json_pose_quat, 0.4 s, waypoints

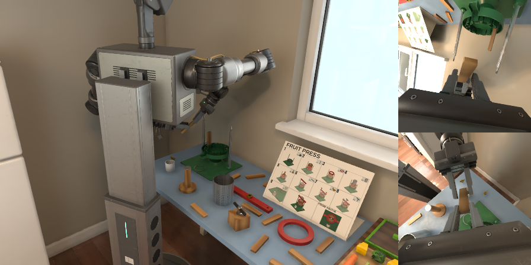R 431 -30 1064, -35 51 -79, 82 57 0, 23. L 402 11 1034, 56 -80 -21, 82 57 0, 32. Base. Camera -985 -715 1667, 83 39 -40, 43 -90 1
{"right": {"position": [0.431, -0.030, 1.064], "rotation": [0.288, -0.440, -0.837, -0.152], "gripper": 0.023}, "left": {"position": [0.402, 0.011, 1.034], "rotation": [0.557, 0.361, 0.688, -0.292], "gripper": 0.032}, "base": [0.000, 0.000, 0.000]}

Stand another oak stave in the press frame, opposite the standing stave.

{"right": {"position": [0.433, -0.034, 1.065], "rotation": [0.289, -0.440, -0.837, -0.152], "gripper": 0.000}, "left": {"position": [0.400, 0.015, 1.035], "rotation": [0.559, 0.361, 0.688, -0.291], "gripper": 0.046}}
